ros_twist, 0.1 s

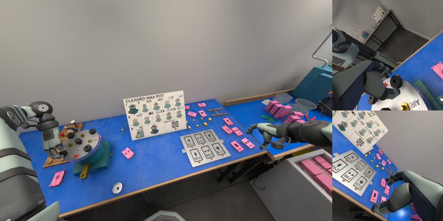R 443 -363 1077, 0 -1 -100, 98 17 0, 65, tips 13 1 105, 20 78 106, 6 78 106, -8 34 56. L 346 509 1019, 0 0 -100, 85 53 0, 39, tips 13 -14 105, 20 -65 105, 5 -65 105, -8 -34 55. Base. Camera 137 7 1500, 74 6 -67, 8 -100 0

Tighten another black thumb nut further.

right_twist: {linear: {x: 0.000, y: 0.000, z: 0.000}, angular: {x: 0.00, y: 0.00, z: 0.00}}
right_gripper: {position: 0.065}
right_thumb: {thumb_x: 0.000, thumb_y: 0.000, thumb_z: 0.000}
right_index: {index_x: 0.000, index_y: 0.000, index_z: 0.000}
right_middle: {middle_x: 0.000, middle_y: 0.000, middle_z: 0.000}
right_ring: {ring_x: 0.000, ring_y: 0.000, ring_z: 0.000}
left_twist: {linear: {x: 0.030, y: -0.034, z: 0.061}, angular: {x: -0.01, y: 0.01, z: 0.88}}
left_gripper: {position: 0.039}
left_thumb: {thumb_x: 0.000, thumb_y: 0.000, thumb_z: 0.000}
left_index: {index_x: 0.000, index_y: 0.000, index_z: 0.000}
left_middle: {middle_x: 0.000, middle_y: 0.000, middle_z: 0.000}
left_ring: {ring_x: 0.000, ring_y: 0.000, ring_z: 0.000}
cmd_vel: {linear: {x: 0.000, y: 0.000}, angular: {z: 0.00}}
